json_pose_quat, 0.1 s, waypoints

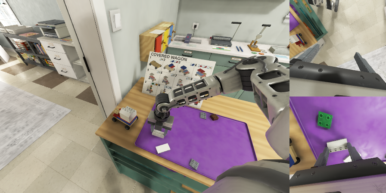R 372 -227 35, 0 0 -100, -70 -71 0, 56. L 359 291 422, 0 0 -100, 0 100 0, 110. Base. Head -24 42. Camera 116 -34 559, 68 -30 -67, -41 -91 0
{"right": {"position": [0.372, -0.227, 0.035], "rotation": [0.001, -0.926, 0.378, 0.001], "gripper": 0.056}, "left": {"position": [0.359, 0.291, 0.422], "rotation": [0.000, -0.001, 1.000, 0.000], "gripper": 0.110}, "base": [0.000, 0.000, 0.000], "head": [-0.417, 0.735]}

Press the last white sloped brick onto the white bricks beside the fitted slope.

{"right": {"position": [0.373, -0.226, 0.056], "rotation": [0.004, -0.926, 0.378, 0.007], "gripper": 0.046}, "left": {"position": [0.359, 0.291, 0.423]}, "base": [0.001, 0.000, 0.000], "head": [-0.411, 0.730]}
